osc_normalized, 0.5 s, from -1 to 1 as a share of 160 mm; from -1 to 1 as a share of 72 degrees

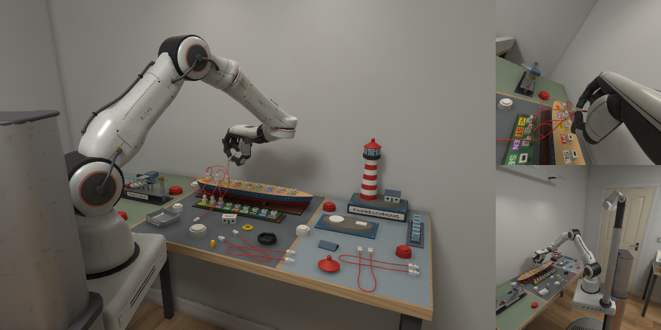R 677 -202 174, 32 38 -87, 60 62 50, 0, tips 23 53 154, 27 79 156, 9 64 88, -14 62 79, -31 60 72. Base. Camera -574 -410 534, 95 11 -29, 11 -99 -2

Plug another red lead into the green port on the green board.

[-0.171, 0.002, -0.084, -0.267, -0.324, 0.000, 1.00, -0.004, -0.074, 0.046, -0.017, 0.078, 0.054, 0.000, 0.002, -0.009, 0.000, 0.000, 0.000, 0.001, 0.004, 0.003, 0.000, 0.000, 0.000]
